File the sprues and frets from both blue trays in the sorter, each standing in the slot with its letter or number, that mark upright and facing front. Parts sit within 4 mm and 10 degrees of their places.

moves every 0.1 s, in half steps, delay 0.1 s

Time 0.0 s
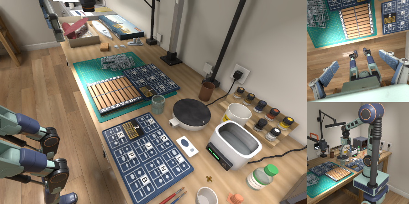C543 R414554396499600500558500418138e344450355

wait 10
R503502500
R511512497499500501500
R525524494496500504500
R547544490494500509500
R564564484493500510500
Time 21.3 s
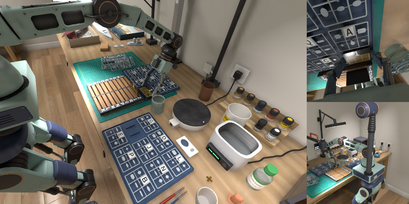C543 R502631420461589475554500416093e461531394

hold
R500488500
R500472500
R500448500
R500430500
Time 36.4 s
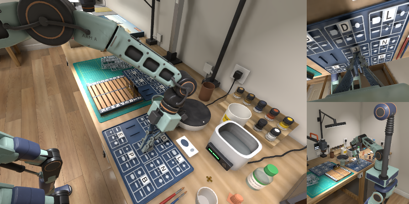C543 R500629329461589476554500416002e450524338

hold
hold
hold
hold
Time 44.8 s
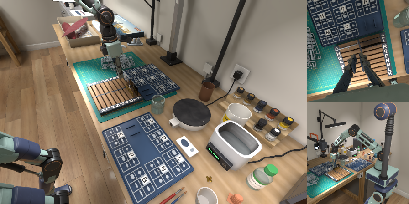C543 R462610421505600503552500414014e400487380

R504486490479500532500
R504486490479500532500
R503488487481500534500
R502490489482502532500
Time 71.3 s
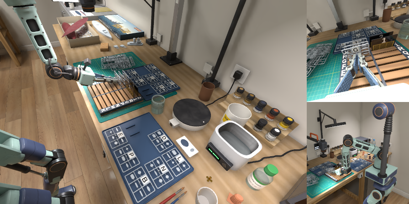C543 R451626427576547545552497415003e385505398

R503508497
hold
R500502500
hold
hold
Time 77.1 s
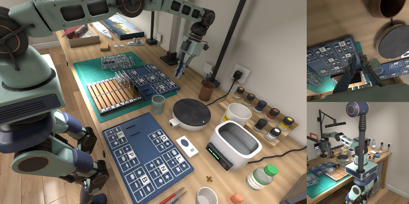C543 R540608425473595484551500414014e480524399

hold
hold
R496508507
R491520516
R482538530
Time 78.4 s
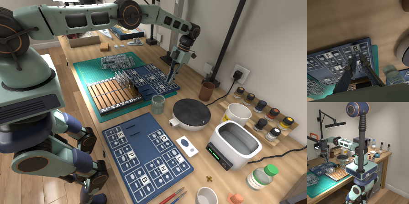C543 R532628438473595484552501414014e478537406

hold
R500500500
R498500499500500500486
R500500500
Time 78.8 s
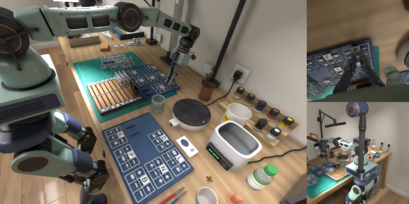C543 R532629438473595485552501414014e478538406

hold
hold
hold
hold
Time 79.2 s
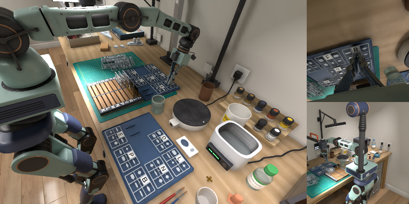C543 R532629438473595484552501414003e478538406

hold
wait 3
R498500499
hold
hold
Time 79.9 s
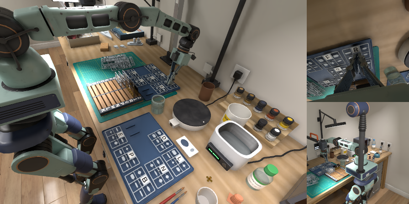C543 R532629438473595484552501414003e478537406

hold
R500488500
R500472500
R500448500
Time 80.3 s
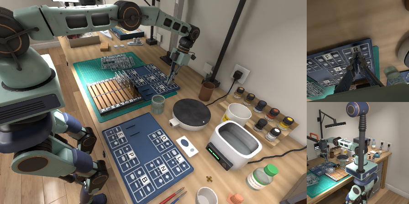C543 R532627438473595485552501414003e478535406

R498430499
R498420499
R500424500
R500442500
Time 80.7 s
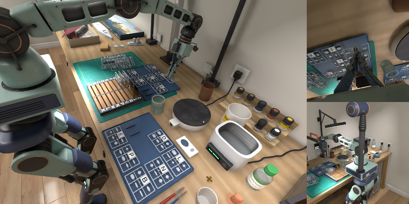C543 R532612438473595485552501414003e476523406

R498466499
R498484499
hold
hold
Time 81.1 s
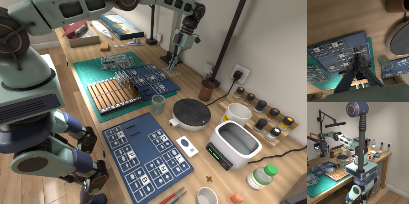C543 R531605438473595484552501414003e476521406

B499500500
B492501500
B480503500
R498498499 B467506500
B455509500
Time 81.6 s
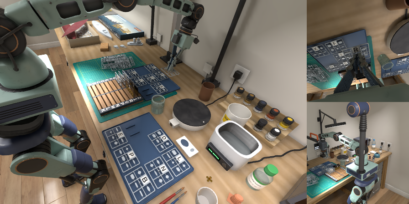C543 R526605436472595484552501414003e468521403

B447510500
B441511500
B440511500
B443511500
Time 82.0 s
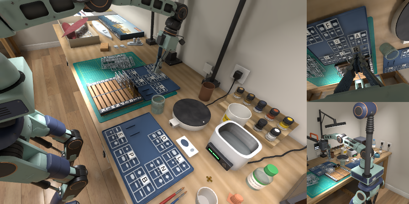C543 R507605429473595484552501414003e451521396

B450510500
B458508500
B470505500
B484503500
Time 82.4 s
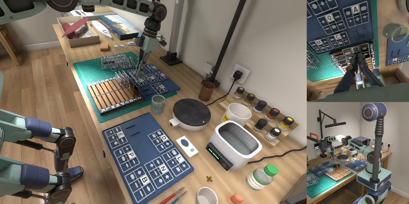C543 R485605421473595485552501414003e430521388

hold
hold
hold
hold
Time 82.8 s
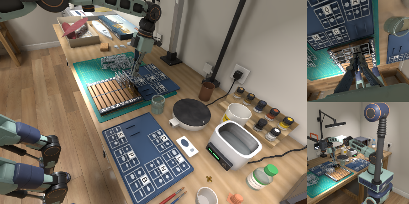C543 R481605419473595484552501414003e426521387

hold
hold
R498500499502500494500
R495498496505500488500
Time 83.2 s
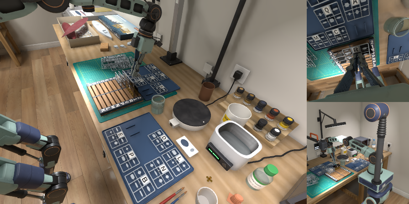C543 R481605419474595485552501414003e425518387

R491494489509500481500
R486496485512502474500
R482494481515502468500
R480494480515500468500
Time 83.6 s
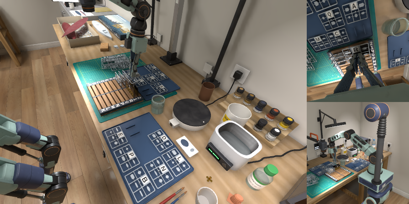C543 R479605417489599492551499414003e418500385

R480498480516500466500
R479500482516500466500
R479500482516500466500
R480500483516500466500
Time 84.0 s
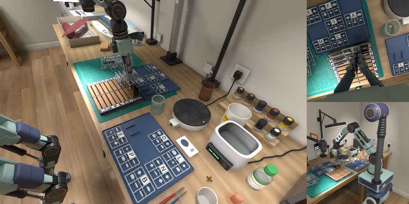C543 R474604413519598506550496414003e402477378

R483502483518500468500
R485502484519498466500
R486506485519498466500
R488508487518500468500
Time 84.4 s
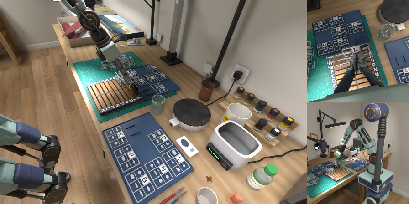C543 R470604409543588519550495413003e396470374

R488510490519500469500
R488512490520498467500
R489516488520496467500
R491518489520496467500
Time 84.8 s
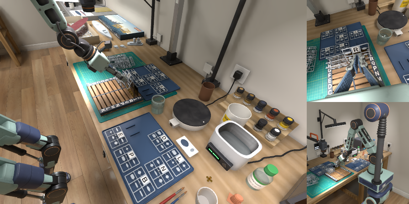C543 R468607407560574530549495413003e398471374

R492520491523496467500
R492522493523496467500
R494522492525496468500
R495520493523494470500
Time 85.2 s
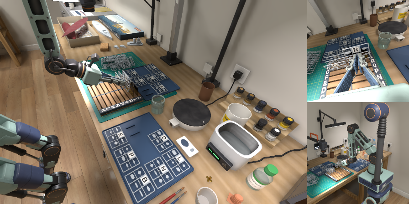C543 R466612404576549544551498414003e414490380

R497520495519496475500
R500524497516496479500
R503528500509498487500
R506532502
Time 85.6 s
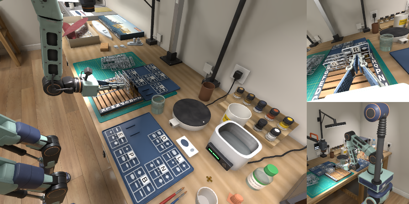C543 R465616403580533550553500415003e423506383

R503522503501500498500
hold
hold
hold
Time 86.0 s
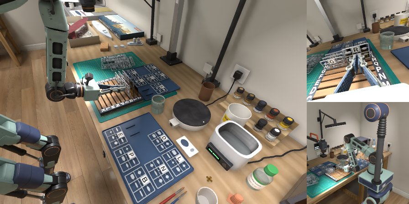C543 R466620404581531550553500415003e425513384

hold
R502500501
R504500501
hold
hold
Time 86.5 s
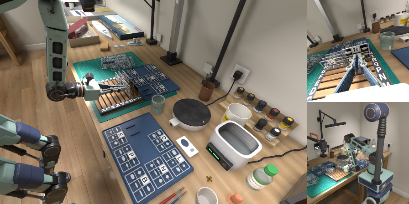C543 R466620404581531550553500415003e425513384

hold
R497508500506500505500
R496516502511502509500
R497516500508502507500
R497514500
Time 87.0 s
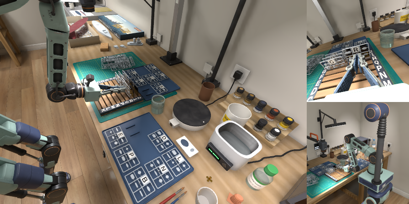C543 R466622404580532551552506415003e427515382

R501510498
R503508497
R501510498496500499500
R499514502491500495500
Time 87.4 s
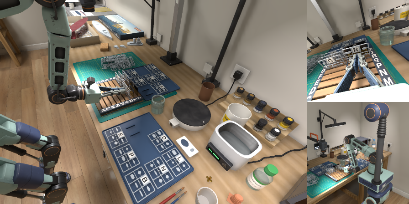C543 R466624403580532551552506415003e427517383

R497516503491500495500
R497514503494500495500
R497508503
hold
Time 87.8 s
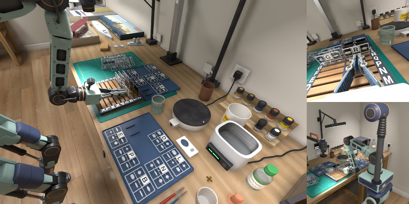C543 R465627404581532550552500415003e427520385

hold
R500502500499500502510
R500502500499500502508
hold
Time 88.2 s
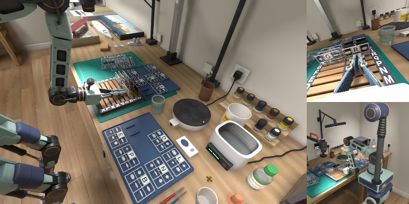C543 R465628404581532549552500415012e427520385

hold
R498498499
R491492495
R484486491499500502500
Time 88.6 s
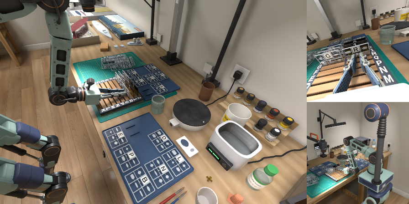C543 R465627404581532549552500415014e427520385

R487484491496500507500
R494484495491500513500
R500480500484502521500
R503474505481502528500
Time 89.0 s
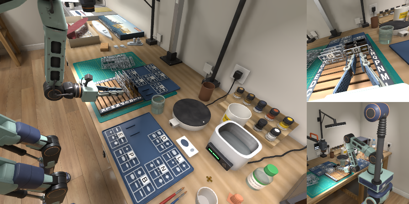C543 R463623403577543546552499414014e423507384

R506468505478502531500
R506466505477502533500
R506468505477502533500
R506468505477502533500
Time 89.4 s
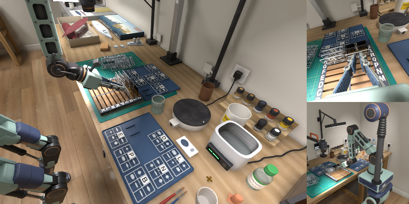C543 R464617404567564538551497414014e413487379

R506470505480502533500
R509470508478502534500
R510474506478500534500
R512480508480500533500
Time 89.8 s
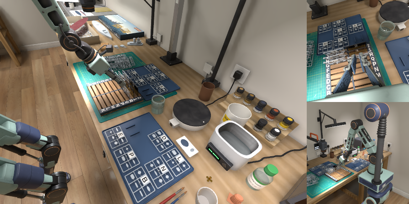C543 R466610406549583526551496414014e401472372

R518486510480500533500
R519490514478500534500
R522494517478500534500
R524498515480500533500
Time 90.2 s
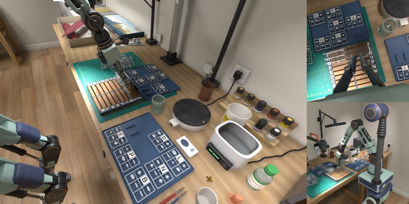C543 R471607409523597510552496415014e402474373

R528502516481500534500
R530504518481500534500
R531506519482500532500
R530506521482500532500
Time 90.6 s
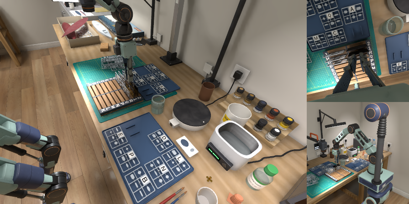C543 R476607412501600497553497415014e411484377

R527506518482500530500
R524506515485500527500
R519506511490500521500
R513504506493500515500
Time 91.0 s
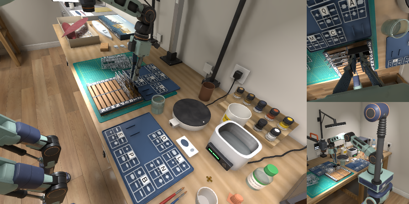C543 R482608416477596485554499416014e425514384

hold
R503500503499500502500
R502498501
hold
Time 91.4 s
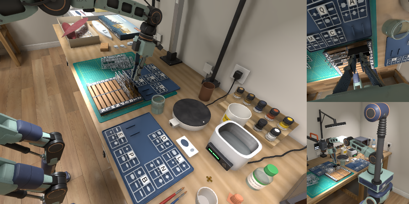C543 R483608416474595483554500416014e427522385

B501500500
B505500500
B516501500
B530503500
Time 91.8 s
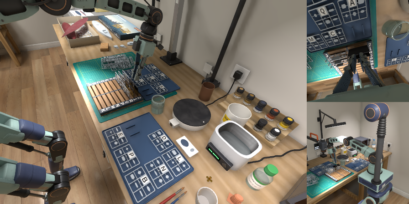C543 R484608417474595483554500416014e428522385

B543505500
B552505500
B557506499
B560506499
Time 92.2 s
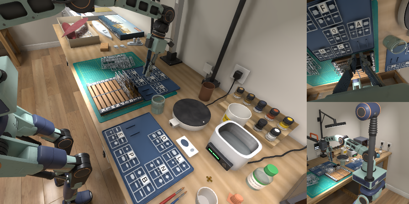C543 R503608431474595483554500416014e447522399

B558506500
B552505500
B541504500
B529503500
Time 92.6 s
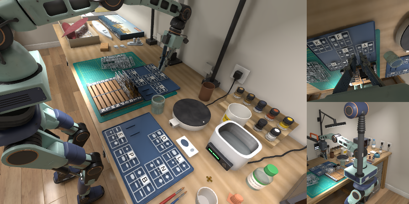C543 R522609445474595483554500416014e465522413

B516501500
hold
hold
hold
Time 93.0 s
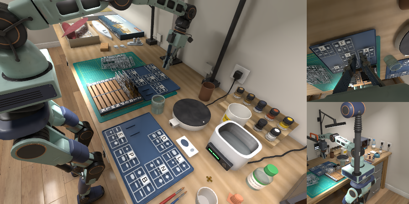C543 R525608447474595483554500416014e469522415

hold
hold
hold
R494512510
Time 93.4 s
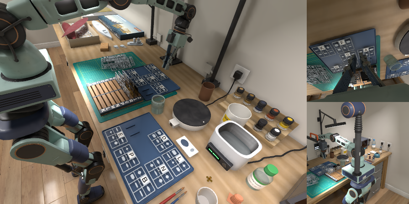C543 R524608447474595483554500416014e469522415

R488530524
R478554544501498498500
R474568557
R474566552503500500500
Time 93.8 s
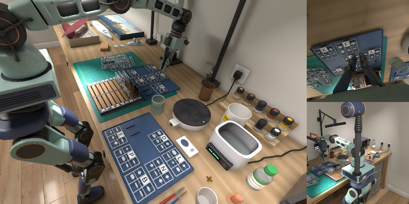C543 R520619455475595483554500416014e467529420

R481554537
R491536519
R498528509
R500516503
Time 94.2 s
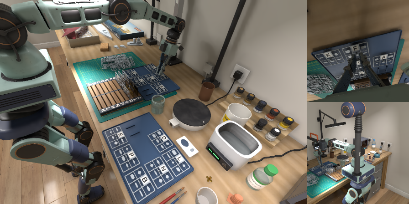C543 R518627460475595484554500416014e466536422

hold
hold
R500500500500498500486
hold
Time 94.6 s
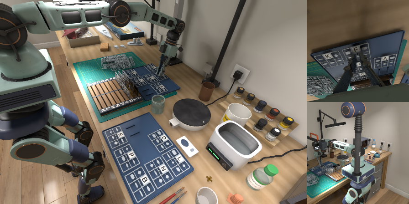C543 R518629461475596485554501416014e466538422

R500500500500500500500
hold
hold
hold
